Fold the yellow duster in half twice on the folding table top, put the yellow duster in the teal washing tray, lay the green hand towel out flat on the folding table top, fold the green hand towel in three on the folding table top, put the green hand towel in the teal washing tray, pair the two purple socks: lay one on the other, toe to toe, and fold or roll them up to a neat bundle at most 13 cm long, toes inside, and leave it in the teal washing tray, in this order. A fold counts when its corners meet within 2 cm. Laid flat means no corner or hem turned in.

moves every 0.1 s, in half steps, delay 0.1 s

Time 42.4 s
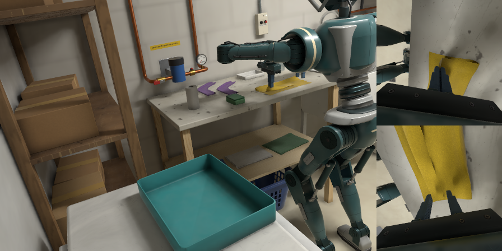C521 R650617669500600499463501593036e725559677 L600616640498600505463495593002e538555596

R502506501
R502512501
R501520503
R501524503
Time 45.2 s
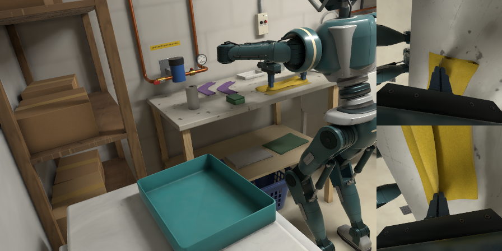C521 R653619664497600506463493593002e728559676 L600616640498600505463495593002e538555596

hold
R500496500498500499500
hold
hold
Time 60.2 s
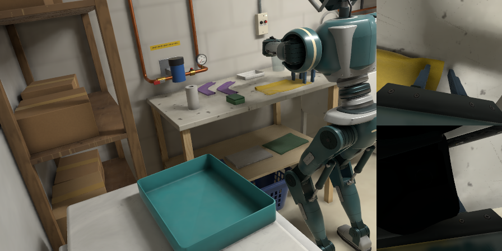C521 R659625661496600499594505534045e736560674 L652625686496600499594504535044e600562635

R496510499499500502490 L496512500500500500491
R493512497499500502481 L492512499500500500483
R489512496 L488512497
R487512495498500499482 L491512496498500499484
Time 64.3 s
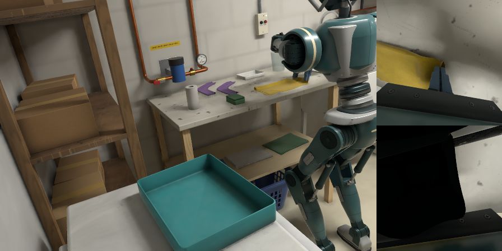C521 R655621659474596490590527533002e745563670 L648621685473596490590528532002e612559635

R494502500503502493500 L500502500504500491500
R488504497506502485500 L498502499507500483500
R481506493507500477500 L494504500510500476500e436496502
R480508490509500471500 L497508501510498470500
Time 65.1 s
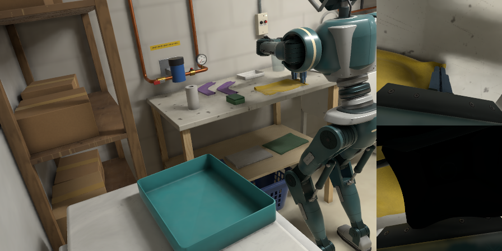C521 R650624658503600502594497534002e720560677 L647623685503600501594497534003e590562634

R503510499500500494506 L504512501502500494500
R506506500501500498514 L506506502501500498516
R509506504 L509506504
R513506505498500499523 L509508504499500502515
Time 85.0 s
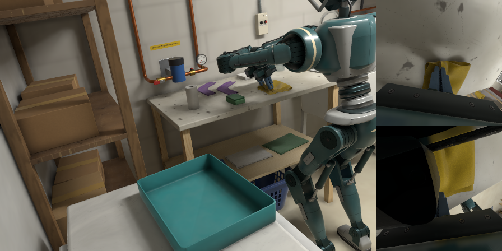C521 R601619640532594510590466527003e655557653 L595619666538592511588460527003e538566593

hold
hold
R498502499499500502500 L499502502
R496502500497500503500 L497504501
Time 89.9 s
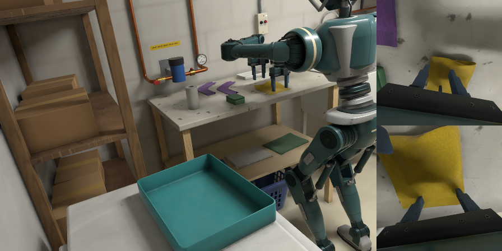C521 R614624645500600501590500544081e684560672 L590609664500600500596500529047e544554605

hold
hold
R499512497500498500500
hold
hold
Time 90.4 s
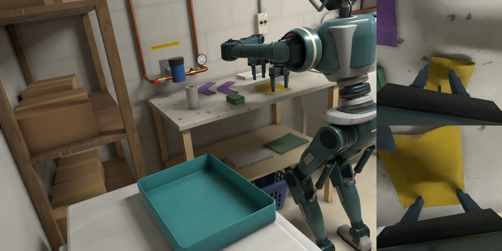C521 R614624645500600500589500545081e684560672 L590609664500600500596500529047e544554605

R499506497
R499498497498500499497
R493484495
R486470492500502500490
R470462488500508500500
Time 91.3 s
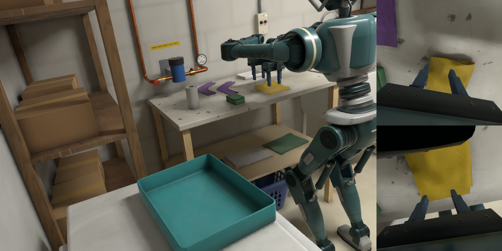C521 R604615641500600500593500536054e675556668 L590609664500600500596500529047e544554605

R470488488500508500500
R485494494500504500500
hold
hold
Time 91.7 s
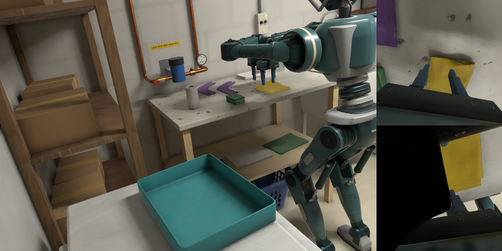C521 R597612638501600500596499529049e667555663 L590609664500600500596500529047e544554605

hold
hold
R497506490499498502500 L490508492499498502500
R493514480499496504500 L480518481499496504500
R489520468498494506500 L470526473498492506500
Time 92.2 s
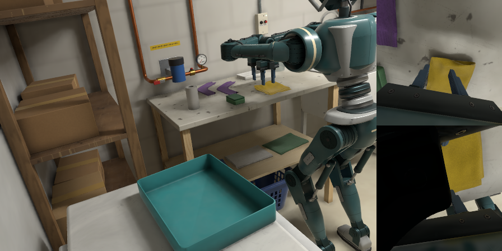C521 R596612638500600500596500529049e667555663 L589610664499600500595501530047e544554604

R489524459499492508500e491510494 L464532466498492506500
R489528459499492508500e490510492 L464536466498492506500e487508478
R490530466498492506500 L469534470498494506500e484508476
R493532480 L481534482499496504500
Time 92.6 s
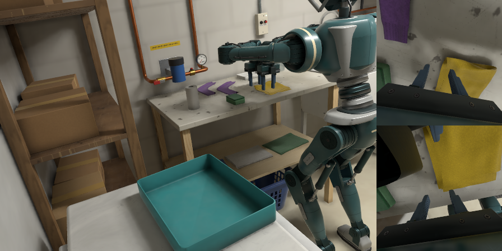C521 R594618628494600498593506535049e665559661 L581618656495600498593506536047e539557596

R497532492499498502500 L492534493
R501526498 L498526499
R500518500 L500518500
R499510502
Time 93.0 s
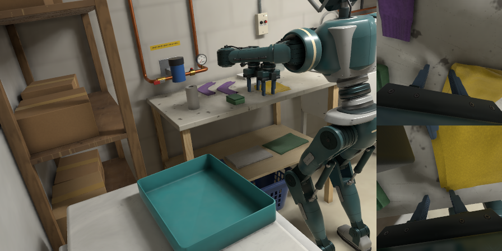C521 R593624627493600497593507537049e665562661 L579623655494600497593507537047e538559596

R498506506 L500510500
R494506509
R494506510
R494506509
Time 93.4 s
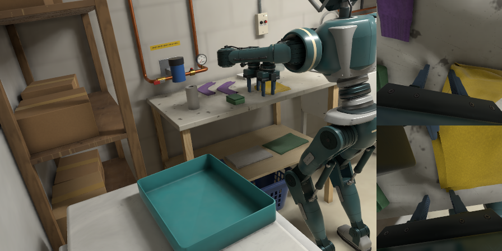C521 R593624627493600498593507537049e664562661 L579624655494600498593506537047e538560596

R497504507 L500508500
R498494506 L500498500
R500480506 L501484503498500499500
R506462517501500498500 L512466513499500497500
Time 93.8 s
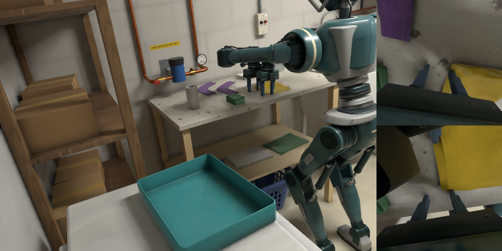C521 R592624628493600498593507537049e664562661 L579623655494600498593506537047e538559596

R511452530502500494500e507464509 L522454526502500494500
R515458543503500493500 L529458535503500493500
R514468545503500493500 L529470535503500493500
R511484526502500494500 L520486521502500494500
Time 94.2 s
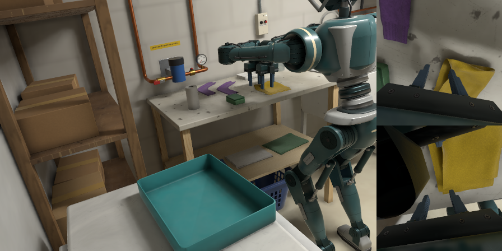C521 R595614636497600499593503537049e667555663 L584614661499600499593501537047e541556601

L506496507
R500500500 L500500500
hold
hold
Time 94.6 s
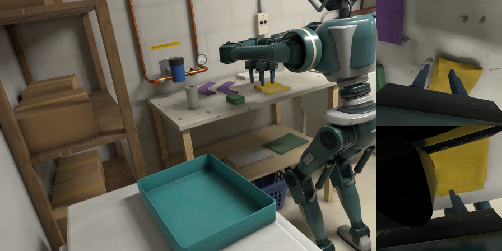C521 R596613638499600500593501537049e667555663 L586613662501600500593500537047e542556601

hold
L510504508
L519510518
L528516526
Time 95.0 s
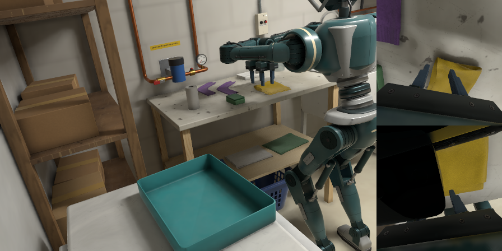C521 R595613638499600500593501537049e667555663 L588614664501600500593500537047e543557604

L535520531501500503500
L527524524
L515526510
L507524499
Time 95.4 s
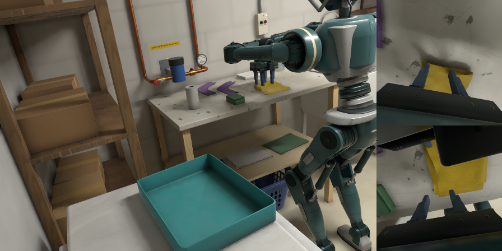C521 R596613638499600500593501537049e667555663 L594619669499600500593501537047e548559609

L503522493
L503520493
L503524493e500504500
L500526494498500499503
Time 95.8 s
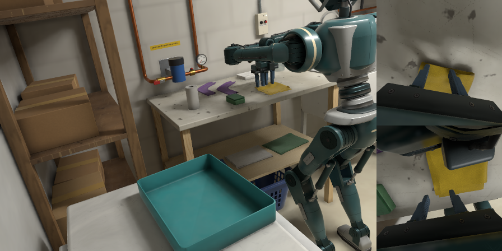C521 R596613638499600500593501537049e667555663 L595623668499600500593501537047e548561609

L499516497
L499512497
L499512497501500498497
hold
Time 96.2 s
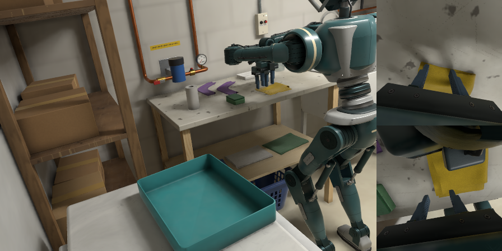C521 R596613638499600500593501537049e667555663 L595624668499600500593501537050e548561609

hold
L501512498498500499500
hold
hold
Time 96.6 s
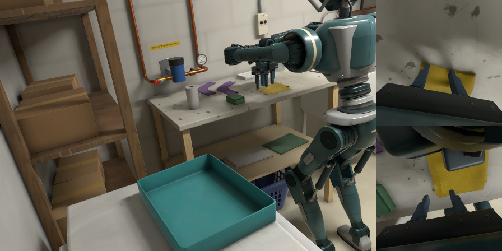C521 R596613638499600500593501537049e667555663 L595624668499600500593501537047e548561609

R518504509498500499505
R542508519498500499513 L501512498499500497503
R564512528500498500500
R577514533501498498505
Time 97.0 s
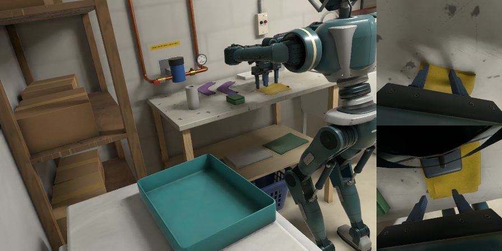C521 R602614641499600500593501537062e671555666 L595624668499600500593501537049e548561609

R575518532e570504535
R560522526e559504526
R533528515e532506513 L499512497501500498500
R509532506e504512501
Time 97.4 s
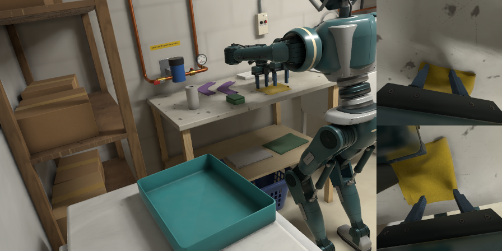C521 R617618647500600500593500538067e686557673 L595624668499600500593501537050e548561609

R494528500e493514497
R493526497
R494520500
R494514500500500500503
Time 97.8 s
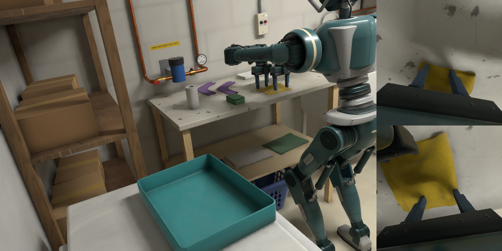C521 R616624647500600500593500538067e686560673 L595624668499600500593501537049e548561609

hold
R496512499500500500505
R496512499
R496512499498500499505
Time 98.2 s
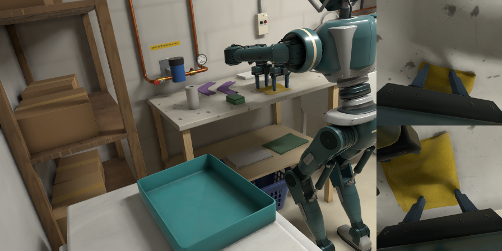C521 R616624646500600500593499538073e685560673 L595624668499600501593501537050e548561609

R494512498
R494512498500500500504
R494512498
R494512498499500502503
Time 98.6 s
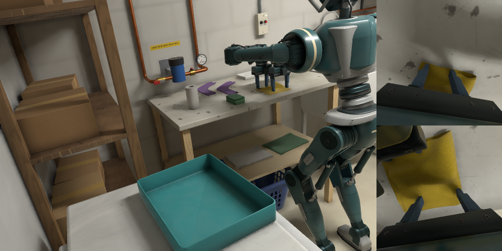C521 R615624646501600500593499538080e684560672 L595624668499600500593501537050e548561609

hold
R496512499
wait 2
R496506499 L499506497
R494498498498500499497 L497498497
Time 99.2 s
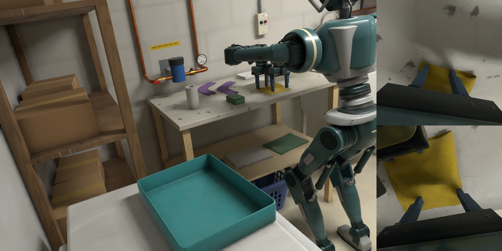C521 R614624646500600500593500537083e684560672 L595624667499600500593501537050e548561609

R491484496 L494486498499500497497
R483470493499500502490 L493472497
R465464486499500502488 L484464491
R449464477500500500483 L476466486
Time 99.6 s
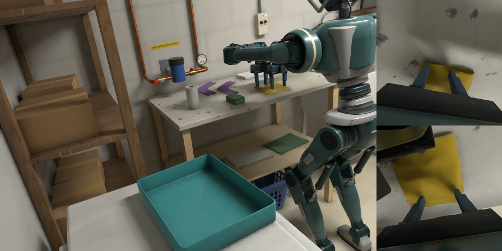C521 R610619644500600499593500537068e680558671 L593619666500600500593500537047e546559607

R438470471 L470472484
R436478472500502500490 L470476484
R453486479 L477486487500500500503
R471492486 L486492492
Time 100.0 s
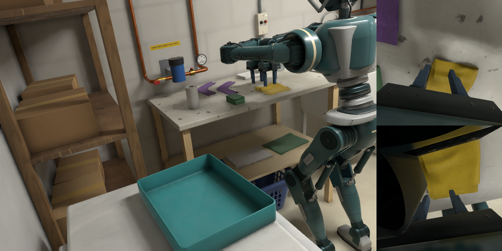C521 R598614639501600499593500537049e670556665 L587614663500600500593500537047e543557603

R485496494
L498500499
hold
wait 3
R500510500501502496503 L503510499501502496500
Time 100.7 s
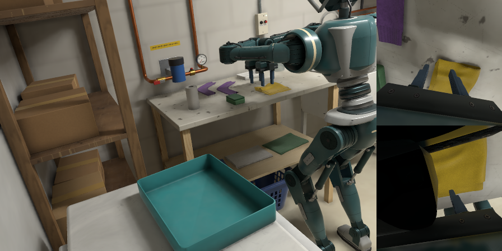C521 R595613638500600500593500537049e667556663 L586613663500600500593500537050e542557601

R499522497503504493504 L504522500503504493503e495506491
R497534497504504489500 L504534500504504491500
R499542497506504490500 L504540500504506489500
R499542497503504493500 L503540499
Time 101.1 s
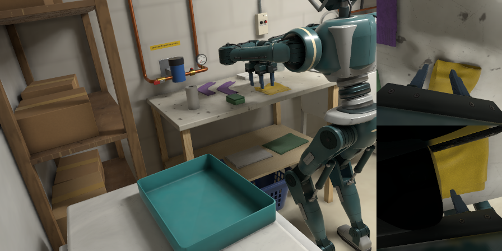C521 R595618637506600502594493534053e662558659 L587619662506600502594494534053e540560599

R498534499 L500534500
R499524502 L500526500501500498500
R500516500 L502516501
R500510500
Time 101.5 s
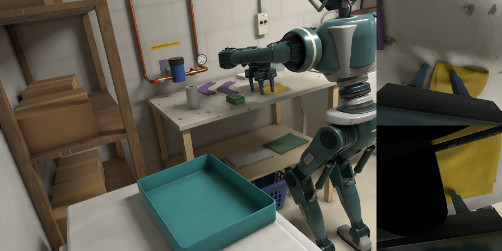C521 R595625637509600503594491533053e661561658 L587624662508600503594491533053e540562599

hold
hold
R504512501501500498492 L504514501501500498492
R507512503501500498483 L509514504501500498483
